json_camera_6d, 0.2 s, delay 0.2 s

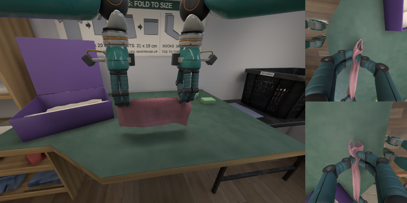R 99 -13 346, -1 91 41, 16 41 -90, 1, tips 0 -9 145, 12 9 146, -12 10 145. L -90 -4 324, 0 91 42, -18 -41 89, 3, tips 0 6 144, 12 -14 146, -12 -13 147. Base. Head 0 24. Camera 268, 0 -91 -41
{"right": {"position": [0.099, -0.013, 0.346], "rotation": [0.988, -0.059, 0.144, 0.155, 0.407, -0.900], "gripper": 0.001, "thumb": [0.000, -0.009, 0.145], "index": [0.012, 0.009, 0.146], "middle": [-0.012, 0.010, 0.145]}, "left": {"position": [-0.090, -0.004, 0.324], "rotation": [-0.984, 0.072, -0.165, -0.180, -0.410, 0.894], "gripper": 0.003, "thumb": [0.000, 0.006, 0.144], "index": [0.012, -0.014, 0.146], "middle": [-0.012, -0.013, 0.147]}, "base": [0.000, 0.000, 0.000], "head": [-0.001, 0.420]}

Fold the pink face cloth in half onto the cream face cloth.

{"right": {"position": [0.101, -0.078, 0.305], "rotation": [0.999, -0.017, 0.036, 0.040, 0.455, -0.890], "gripper": 0.000, "thumb": [0.000, 0.013, 0.133], "index": [0.012, -0.008, 0.138], "middle": [-0.012, -0.006, 0.139]}, "left": {"position": [-0.091, -0.079, 0.304], "rotation": [-0.998, 0.032, -0.060, -0.068, -0.460, 0.885], "gripper": 0.000, "thumb": [0.000, -0.013, 0.132], "index": [0.012, 0.004, 0.139], "middle": [-0.012, 0.005, 0.138]}, "base": [0.000, 0.000, 0.000], "head": [0.000, 0.420]}
